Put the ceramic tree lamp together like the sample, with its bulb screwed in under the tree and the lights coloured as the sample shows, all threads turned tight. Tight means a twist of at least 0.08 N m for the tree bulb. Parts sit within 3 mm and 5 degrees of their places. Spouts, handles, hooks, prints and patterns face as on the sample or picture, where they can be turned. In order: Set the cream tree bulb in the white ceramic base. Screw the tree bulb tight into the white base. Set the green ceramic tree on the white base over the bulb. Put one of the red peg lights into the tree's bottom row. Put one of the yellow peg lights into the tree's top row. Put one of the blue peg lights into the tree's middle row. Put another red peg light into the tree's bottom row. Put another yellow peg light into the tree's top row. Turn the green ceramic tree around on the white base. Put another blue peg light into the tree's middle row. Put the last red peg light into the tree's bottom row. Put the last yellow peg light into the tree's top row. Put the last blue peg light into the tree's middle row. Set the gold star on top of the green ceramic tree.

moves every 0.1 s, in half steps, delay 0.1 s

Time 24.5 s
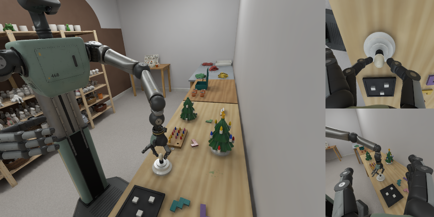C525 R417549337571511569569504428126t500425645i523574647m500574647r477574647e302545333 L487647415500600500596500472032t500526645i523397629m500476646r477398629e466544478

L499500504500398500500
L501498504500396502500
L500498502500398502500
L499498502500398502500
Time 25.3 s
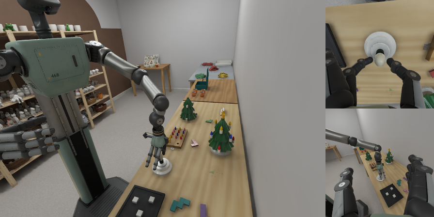C525 R417549337572511569569504428126t500425645i523574647m500574647r477574647e302545333 L488648415500600500530500595032t500526645i523397629m500476646r477398629e462553480

L499498504500398502500
L499498502500398500500
L499498502500396500500e493510496
L501498504500396500500
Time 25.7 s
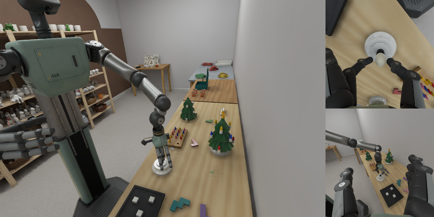C525 R417549337571511569569504428126t500425645i523574647m500574647r477574647e302545333 L487648415500600500455500589032t500526645i523397629m500476646r477398629e460556480

L501498504500396500500
L499500504500396502500
L499498504500404500500
L499498504500440500500
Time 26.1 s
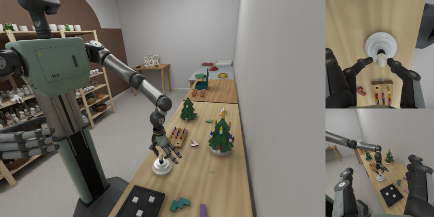C525 R417549337571511569569504428126t500425645i523574647m500574647r477574647e302546333 L488648415500600501406500534033t500526645i523397629m500476646r477398629e458559480

L499498502498478500500
hold
L499498502t500499500
hold
L494496501
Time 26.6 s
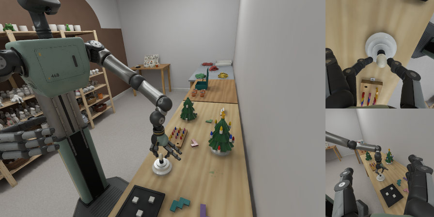C525 R417549337571511569569504428126t500425645i523574647m500574647r477574647e302545333 L488648415500600500403500525032t500526645i523397629m500476646r477398629e457560480

L490494500m500501500
Lm500505500
hold
L499498504m500505500
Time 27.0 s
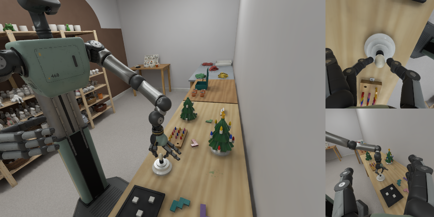C525 R417549337572511569569504428126t500425645i523574647m500574647r477574647e302545333 L487647415500600500403500525029t500526645i523397629m500479646r477398629e457560481

Lm500505500
Lm500505500
Lt500498500m500503499
Lt500494498i500502502m500508496r500503503
Lt500489497i500505505m500515494r500506505
Lt500488496i500508506m500518492r500506505
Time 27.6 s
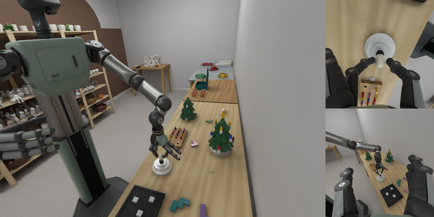C525 R417549337571511569569504428126t500425645i523574647m500574647r477574647e302546333 L487647415500600500403500525022t500523644i523398630m500483646r477399630e457560481

Li500507506r500506505
Lt500489497i500506505m500518493r500506505
L499500502500506500500i500507505r500507505
L499500502500542498500
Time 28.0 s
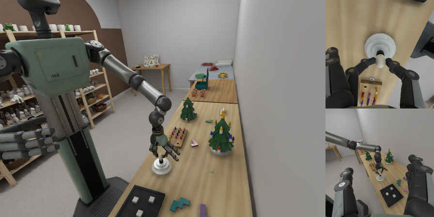C525 R417549337571511569569504428126t500425645i523574647m500574647r477574647e302546333 L487647415500600500403500525019t500521644i523406637m500484645r477406637e457560480

L497500503500582498500
L499500502500600500500i500504502r500505503
L499500502500602500500i500504502r500505503
L499500502500602498500i500504502r500505503
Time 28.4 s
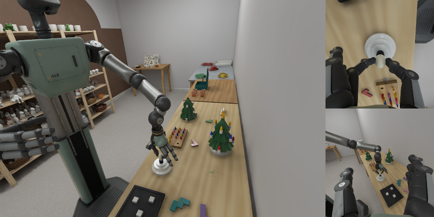C525 R417549337572511569569504428126t500425645i523574647m500574647r477574647e302545333 L486647415500600500434500575019t500521644i523413641m500485646r477412641e459557480

L499500502500602498500i500505502r500504502
L499500502500602500500
L500500502500602500500i500505502r500502501
L500500502498600499500i500504502r500503501
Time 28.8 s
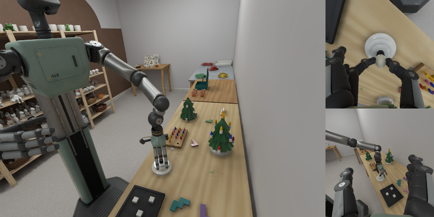C525 R417549337572511569569504428126t500425645i523574647m500574647r477574647e302546333 L486647415500600501505499600019t500521644i523419643m500485646r477417643e461554479

L500500502498602499500
L499500502500604500500
L498500500500604500500t500489496m500517493r500503501e507474486
L498500500498604500500
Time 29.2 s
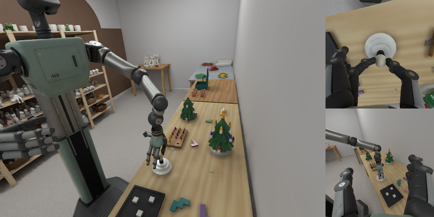C525 R417549337572511569569504428126t500425645i523574647m500574647r477574647e302545333 L486647415500600501573499568019t500521644i523422645m500485646r477420644e463549479

L498500500498600499500
L498500500498600499500
L498500500500602500500
L496500501500604500500
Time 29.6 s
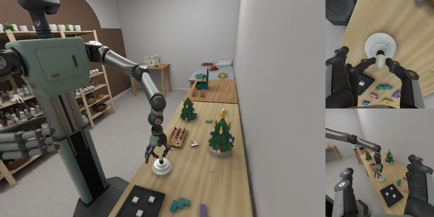C525 R417549337571511569569504428126t500425645i523574647m500574647r477574647e302545333 L486647415500600500600500499019t500521644i523422645m500485646r477422645e465545478

L496502501498604500500
L496500501498602500500
L494500501498604499500
L494502501500602498500
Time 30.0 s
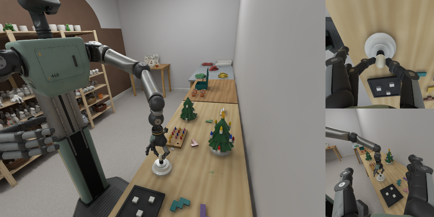C525 R417549337571511569569504428126t500425645i523574647m500574647r477574647e302545333 L487647415500600500570500429019t500521644i523422645m500485646r477422645e467540477

L497502503500602500500
L495502503500602500500
L495502503500602500500
L495502505500604500500
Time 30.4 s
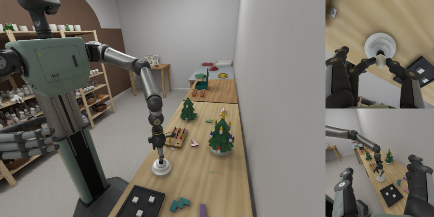C525 R417549337572511569569504428126t500425645i523574647m500574647r477574647e302545333 L487648415500600500501500400019t500522644i523422645m500485645r477422645e467535474

L495502505498602500500
L495502505498602500500
L497502505500602500500
L495502505500604500500
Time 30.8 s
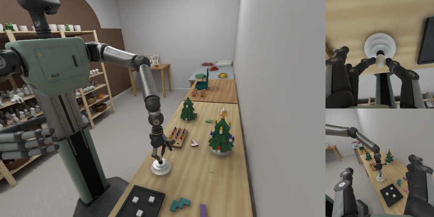C525 R417549337572511569569504428126t500425645i523574647m500574647r477574647e302545333 L487648415500600500431500427019t500522644i523422645m500485645r477422645e468530471

L495502505500596500500t500492497m500513495
L498502507500558500500t500497499m500504499
L498502507500520500500t500501500m500500501
Lm500499500
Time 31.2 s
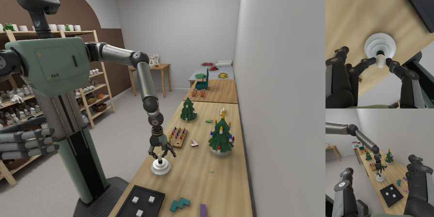C525 R417549337572511569569504428126t500425645i523574647m500574647r477574647e302545333 L487648415500600500403500475021t500523644i523422645m500484646r477422645e467526469

Lt500501500
Lt500501500m500499499
Lt500503500m500498500
Lm500497500
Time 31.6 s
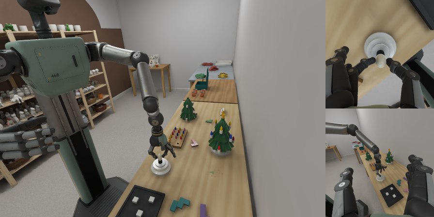C525 R417549337571511569569504428126t500425645i523574647m500574647r477574647e302545333 L486648415500600501403500475026t500525644i523422645m500482646r477422645e467526469

Lm500498500
Li500489494m500496500r500489494
L499498502500492500500t500500501i500486492m500496500r500483491
L499498502500456500500t500499501i500484490m500496501r500484490
L500498502500418500500i500487491r500487491
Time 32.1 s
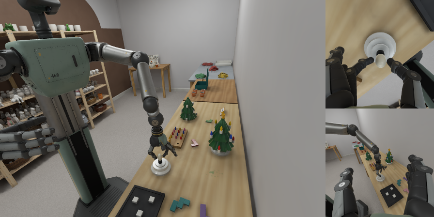C525 R417549337572511569569504428126t500425645i523574647m500574647r477574647e302545333 L486648415500600501408500462031t500526645i523410638m500477646r477408637e467527469

L500498502500400500500i500490493r500491493
L499498502500398500500i500493495r500493494
L499498504500398500500i500495496
L499498502500398500500r500498498
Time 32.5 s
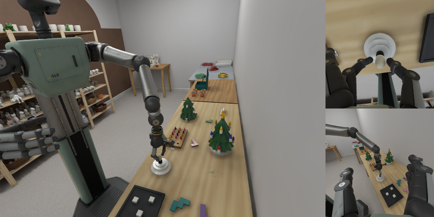C525 R417549337571511569569504428126t500425645i523574647m500574647r477574647e302545333 L486648415500600500460500409032t500525645i523399631m500476647r477399630e468533473

L499498502500396500500
L500498502500398500500i500499499
L499498502500398502500
L499498502500398502500
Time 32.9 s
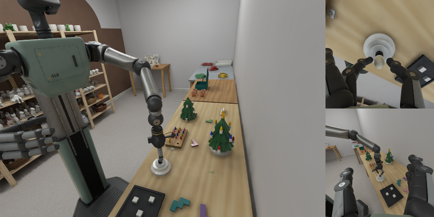C525 R417549337572511569569504428126t500425645i523574647m500574647r477574647e302545333 L486648415500600500535500406032t500525645i523398629m500476647r477397629e467539476

L499498502500396500500
L499500502500396500500
L499500502500396502500e491518496
L500498502500398502500
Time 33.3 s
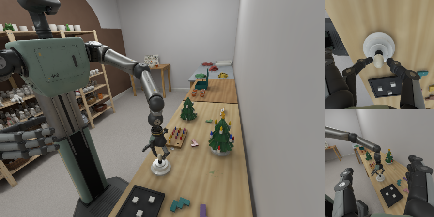C525 R417549337572511569569504428126t500425645i523574647m500574647r477574647e302545333 L486648415500600500591500458032t500525645i523398629m500476647r477397629e466544478

L500496500500396500500
L500498502500396500500
L501498504500398500500
L499498504500398502500
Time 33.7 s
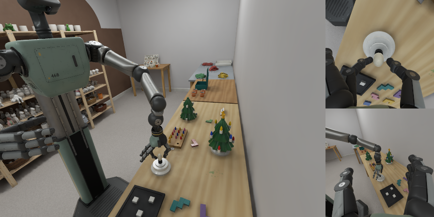C525 R417549337572511569569504428126t500425645i523574647m500574647r477574647e302545333 L486648415500600500594500534032t500525645i523398629m500476647r477397629e464548479

L499498502500398502500
L499500502500398502500
L500498502500396500500
L501498504500396500500
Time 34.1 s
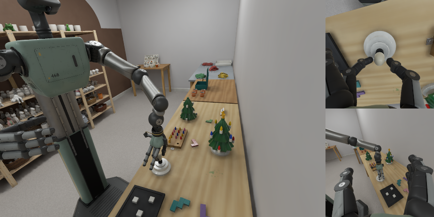C525 R417549337571511569569504428126t500425645i523574647m500574647r477574647e302545333 L486648415500600500543500590032t500525645i523398629m500476647r477397629e462553480

L499498504500398500500
L499498502500398500500
L499498502500398502500
L501498504500396502500
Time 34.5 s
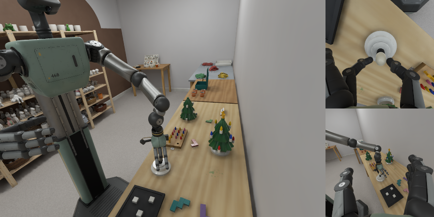C525 R417549337571511569569504428126t500425645i523574647m500574647r477574647e302545333 L486648415500600500468500595032t500525645i523398629m500476647r477397629e460557480

L501498504500398500500
L499498504500398500500e493510498
L497498503500396500500
L500498502500402500500t500500499
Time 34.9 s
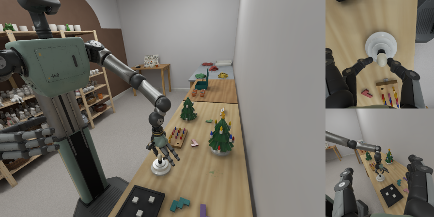C525 R417549337571511569569504428126t500425645i523574647m500574647r477574647e302546333 L486648415500600501410500544032t500526645i523398629m500476647r477397629e458560480

L500498502498442500500
L499498502500478500500
hold
Lt500498500
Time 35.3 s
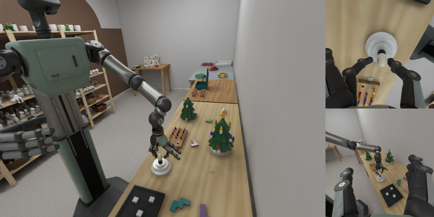C525 R417549337572511569569504428126t500425645i523574647m500574647r477574647e302545333 L486648415500600501402500519033t500527645i523398629m500476647r477397629e457561480

hold
L497496503
L494496501
L492498502
L492498502
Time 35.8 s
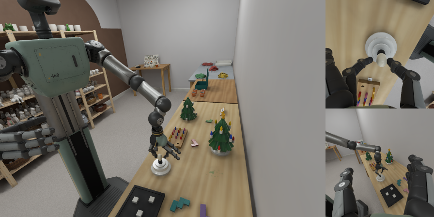C525 R417549337572511569569504428126t500425645i523574647m500574647r477574647e302546333 L486648415500600501402500520032t500526645i523398629m500476647r477397629e457561480

Lt500501500
Lt500501500
L499498502t500498500m500502500
Lt500495500m500505500
Lm500505500
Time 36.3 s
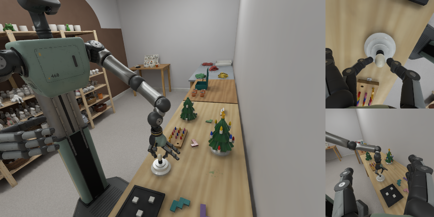C525 R417549337572511569569504428126t500425645i523574647m500574647r477574647e302546333 L485648415500600501402500520029t500524645i523398629m500478647r477397629e456561480

Lt500495500m500505500
Lt500495500m500505500
Lt500500499m500505500
Lt500497499m500505498
Lt500492497i500504503m500512495r500504504
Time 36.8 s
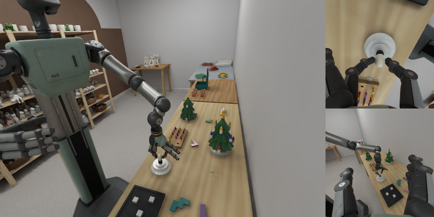C525 R417549337572511569569504428126t500425645i523574647m500574647r477574647e302546333 L485648415500600501402500520022t500522645i523398629m500482647r477397629e456561480

Lt500486495i500506505m500518492r500506505
Lt500486495i500506505m500518492r500506505
Lt500486495i500506505r500506505
Li500506505m500518492r500506505
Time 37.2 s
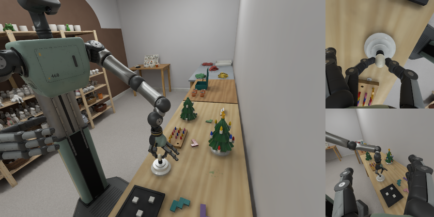C525 R417549337571511569569504428126t500425645i523574647m500574647r477574647e302546333 L485648415500600501402500520019t500520645i523404634m500483646r477403634e456561480

L499500502498506500500i500507505r500507505
L499500502498542500500i500507504r500506504
L499498502500582498500i500507504
L499500502500600498500i500507504r500505503
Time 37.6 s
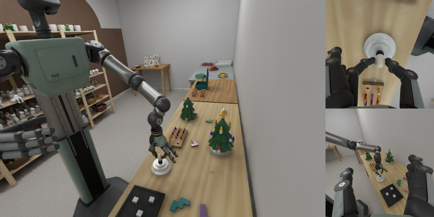C525 R417549337571511569569504428126t500425645i523574647m500574647r477574647e302545333 L485648415500600500413500549019t500520645i523412640m500483646r477411640e457560480

L499500502500602500500i500507504r500505503
L499498502500602500500i500507504r500505503
L499500502500604498500
L498500500500602498500
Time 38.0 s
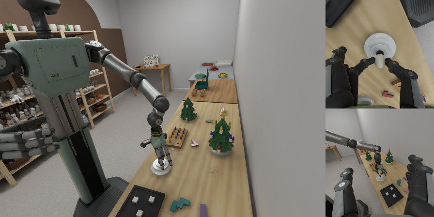C525 R417549337572511569569504428126t500425645i523574647m500574647r477574647e302545333 L485648415500600500472500596019t500520645i523420644m500483646r477416642e460557480

L498500500500600500500
L498500500498602500500
L498500500498604500500
L497500503500604498500
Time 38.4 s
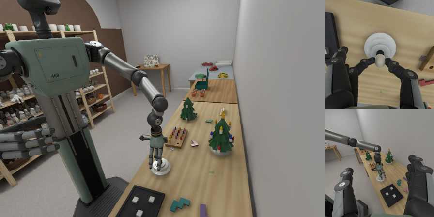C525 R417549337572511569569504428126t500425645i523574647m500574647r477574647e302545333 L485648415500600500546500589019t500520645i523421645m500483646r477416643e462553480

L497500503500602498500
L497500503500602500500
L497500503500602500500
L497500503500604500500e507474488
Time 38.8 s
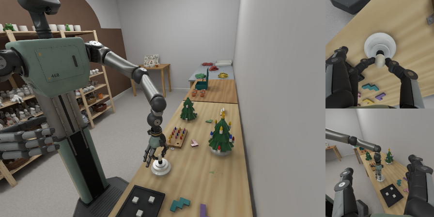C525 R417549337571511569569504428126t500425645i523574647m500574647r477574647e302546333 L485648415500600500595499532019t500520645i523421645m500483646r477416643e464549479

L497500503498602500500
L497500503498602500500
L497500503500602498500
L497500503500602498500
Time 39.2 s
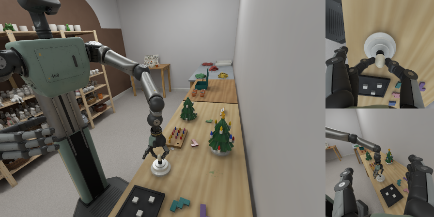C525 R417549337572511569569504428126t500425645i523574647m500574647r477574647e302546333 L485648415500600500590500456019t500520645i523421645m500483646r477416643e466544478

L497500505500602500500
L497500505500604500500
L497500505500604500500
L497500505500602500500
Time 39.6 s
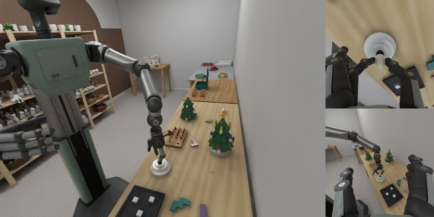C525 R417549337572511569569504428126t500425645i523574647m500574647r477574647e302546333 L485648415500600500535500406019t500520645i523421645m500483646r477416643e467539476

L497502505500604498500
L497502505498602499500
L497502505498600500500
L499502504500602500500
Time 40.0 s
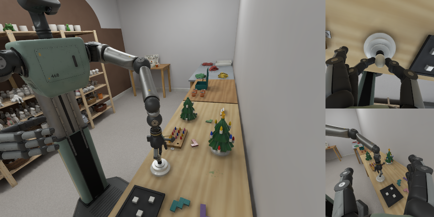C525 R417549337572511569569504428126t500425645i523574647m500574647r477574647e302546333 L485648415500600500459500409019t500520645i523421645m500483646r477416643e468533473

L499502504500602500500
L497502505500604500500
L498502507500596498500t500490497i500501500m500514495r500501500
L499502506500558498500t500497499m500505499
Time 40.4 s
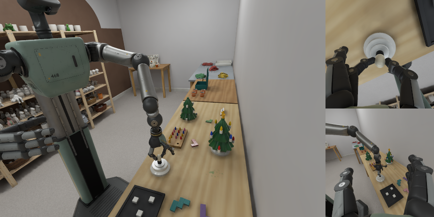C525 R417549337572511569569504428126t500425645i523574647m500574647r477574647e302546333 L485648414500600500408500461019t500520645i523421645m500483646r477417643e467528469

L499502506500520500500t500501500i500499500m500500501r500499500
Li500499500m500499500r500499500
Lt500501500
Lt500501500m500499499
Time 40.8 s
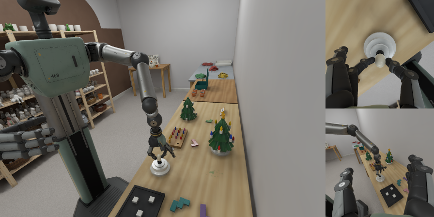C525 R417549337571511569569504428126t500425645i523574647m500574647r477574647e302546333 L485649415500600501405500470023t500522645i523421645m500481646r477416643e467527469

Lt500503500m500497500
Lt500504500m500497500
hold
Lt500501500i500493496m500498500r500494496
L499498502500494500500i500487492m500498500r500491494
L499498502500458500500i500483489r500490493
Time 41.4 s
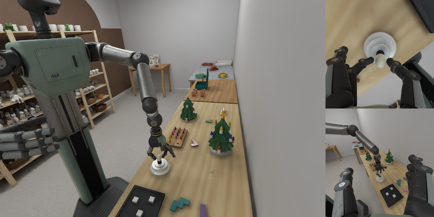C525 R417549337571511569569504428126t500425645i523574647m500574647r477574647e302546333 L485649415500600500405500469030t500525645i523418643m500478646r477414641e467527469

L499498502500418500500i500487491r500489492
L500498502500398500500i500489492m500499500r500489492
L499498502500398500500i500493494
L499498504500398500500r500496496
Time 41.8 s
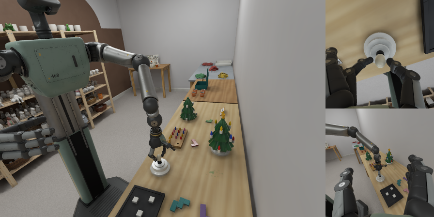C525 R417549337572511569569504428126t500425645i523574647m500574647r477574647e302546333 L485649415500600500439500421031t500525645i523401632m500477646r477400632e467533472

L499498502500398500500i500498498r500498498
L499498502500396500500r500497497
L500498502500398500500r500497498
L500498502500396500500
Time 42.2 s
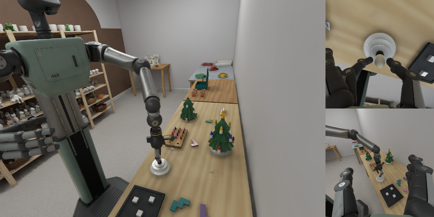C525 R417549337571511569569504428126t500425645i523574647m500574647r477574647e302546333 L485649415501600500513500401031t500525645i523398629m500476646r477400632e467539475

L499498502500398502500r500497497
L499498502500398502500r500498498
L499498502500398500500r500499499
L499498502500398500500
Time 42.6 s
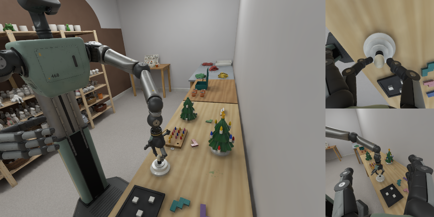C525 R417549337572511569569504428126t500425645i523574647m500574647r477574647e302546333 L485649415500600500578500438031t500525645i523398629m500476646r477397629e466544477

L500500502500396500500
L500498502500398500500
L499498502500398500500e491514496
L501498504500396502500
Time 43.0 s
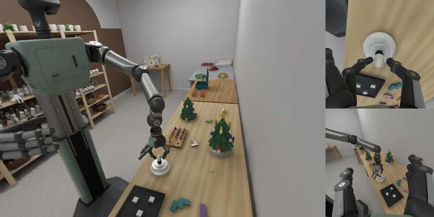C525 R417549337571511569569504428126t500425645i523574647m500574647r477574647e302545333 L485649414500600500599500511031t500525645i523398629m500476646r477397629e464548479

L500498502500398502500
L499500502500396500500
L499498502500398500500
L501498504500398500500
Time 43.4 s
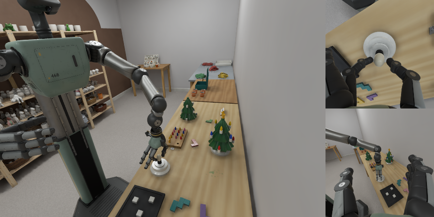C525 R417549337572511569569504428126t500425645i523574647m500574647r477574647e302545333 L485649414500600500563500578031t500525645i523398629m500476646r477397629e462553479

L500498502500398500500
L499498502500396500500
L499498502499396502500
L499498504499398502500
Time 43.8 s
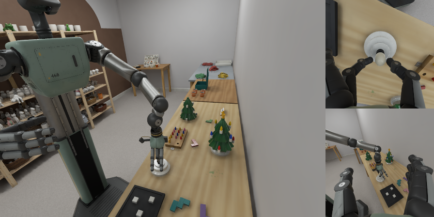C525 R417549337571511569569504428126t500425645i523574647m500574647r477574647e302545333 L485649414500600500491500600031t500525645i523398629m500476646r477397629e460557480

L499498504500398500500
L501498504500398500500
L499498504500396500500
L499498504500396500500
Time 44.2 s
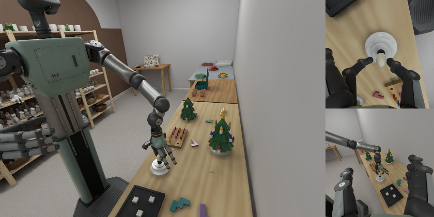C525 R417549337571511569569504428126t500425645i523574647m500574647r477574647e302545333 L485649415500600500424500565031t500525645i523398629m500476646r477397629e457561481

L499498502500404502500e492506492
L500498502500442502500
L500498502500478500500t500501500
hold
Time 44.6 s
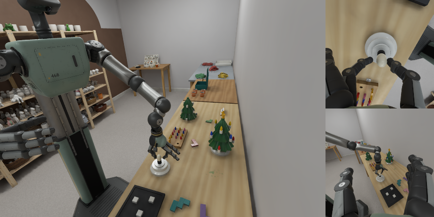C525 R417549337572511569569504428126t500425645i523574647m500574647r477574647e302545333 L485649415500600500401500515032t500526645i523398629m500476646r477397629e456562480

hold
L495496503t500499500
L490496500t500499500m500501500
Lm500504500
